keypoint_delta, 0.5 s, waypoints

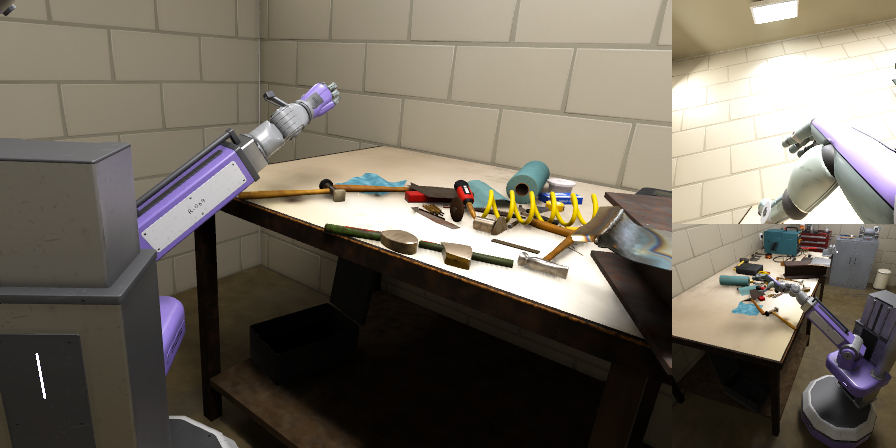R -51 107 1405, -2 20 98, 71 -69 15, 75, tips 15 3 122, 21 92 122, 4 92 123, -12 93 120, -28 93 103. Camera 1077, 2 33 95, 100 -5 0

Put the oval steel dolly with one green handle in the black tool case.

R542503395538601424552618461t500500500i500500500m500500500l500500500
